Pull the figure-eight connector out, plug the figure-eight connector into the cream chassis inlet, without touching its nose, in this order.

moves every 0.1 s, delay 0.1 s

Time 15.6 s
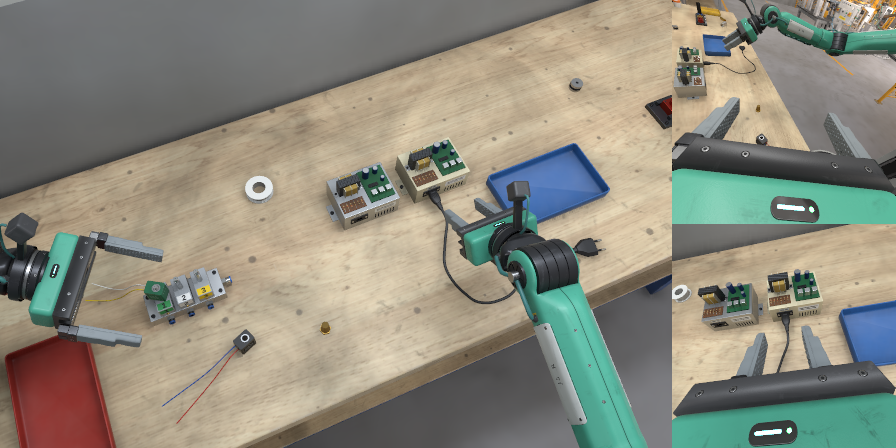C562 R553716373468559574591498541045e594697242 L442681320595530492494492400110e349710255

hold
hold
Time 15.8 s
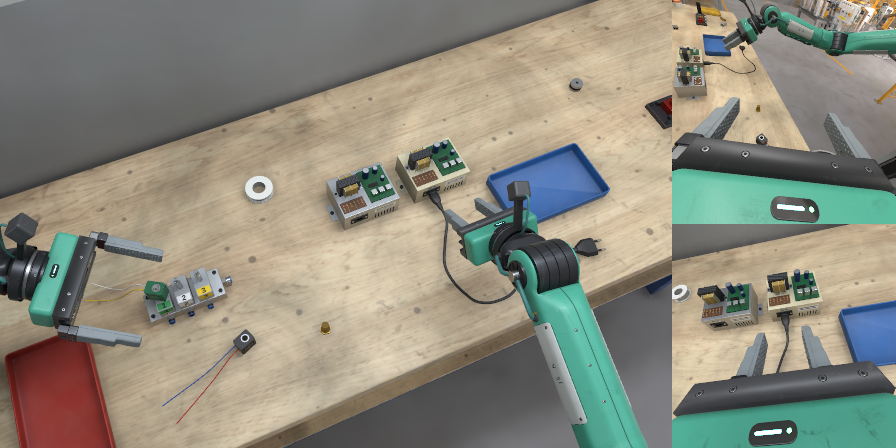C562 R553716373468559574591498541045e594697242 L442681320595530492494492400110e349710255

hold
hold
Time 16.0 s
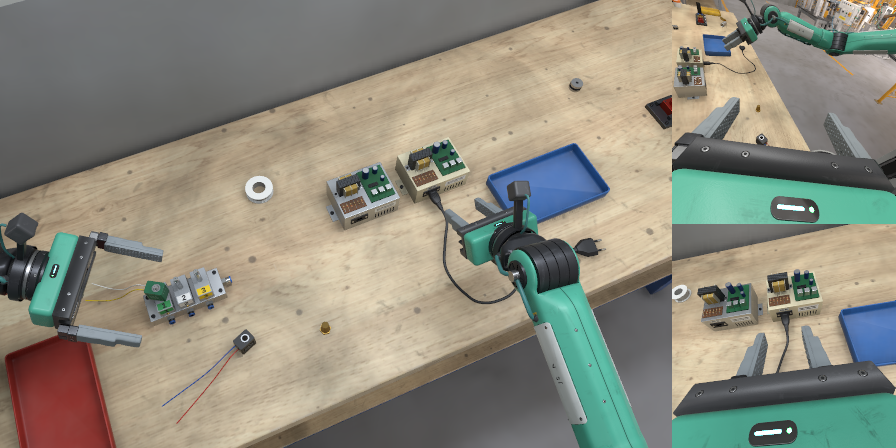C562 R553716373468559574591498541045e594697242 L442681320595530492494492400110e349710254

hold
hold
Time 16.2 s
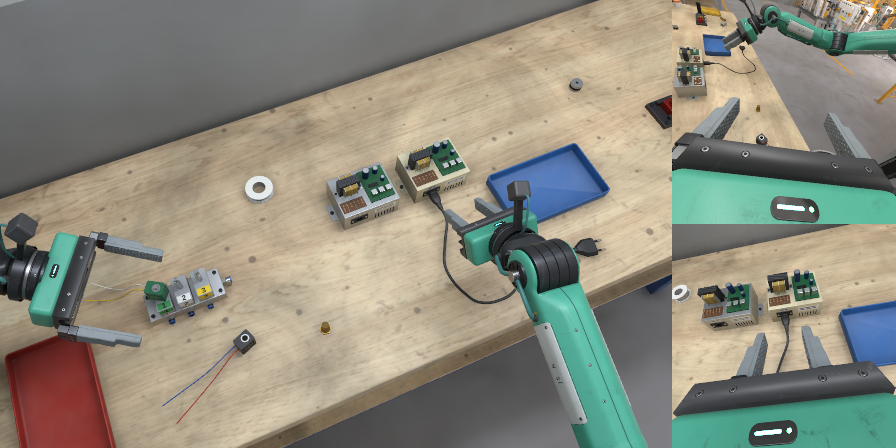C562 R553716373468559574591498541045e594697242 L442681320595530492494492400110e349710254

hold
hold
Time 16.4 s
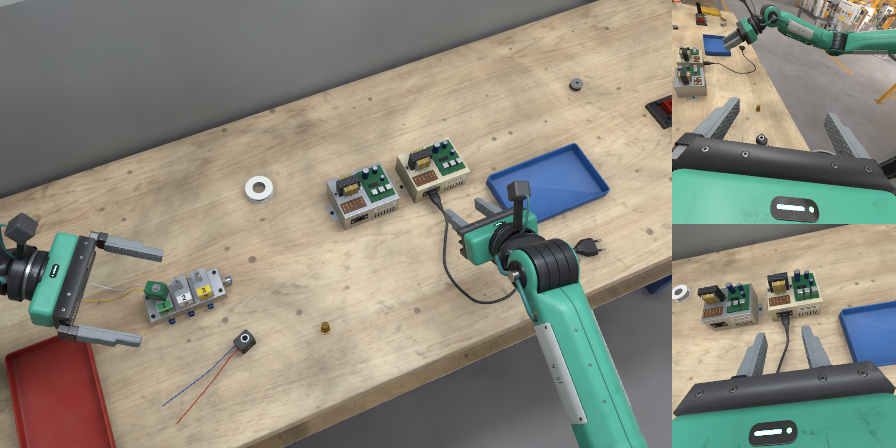C562 R553716373468559574591498541045e594697242 L442681320595530492494492400110e349710254

done
